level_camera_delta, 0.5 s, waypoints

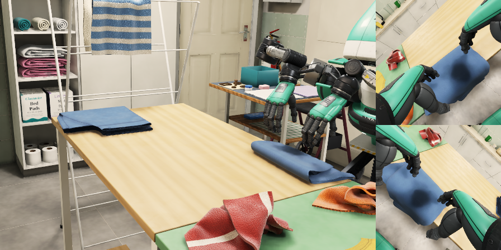R 339 388 1330, 20 98 3, -72 17 -67, 83, tips 15 -2 124, 21 94 126, 4 98 125, -13 97 122, -28 98 105. L 413 388 1195, 13 98 14, 92 -18 34, 80, tips 15 0 124, 21 -95 126, 4 -97 126, -13 -94 122, -28 -97 106. Base. Camera 478, 1 29 96, 100 -3 0

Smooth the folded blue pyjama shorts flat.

R444505466493501510483t500510500i500492500m500490500r500491500l500489504 L446505455494490511485t500492500i500507500m500510500r500509500l500510503 B500500500
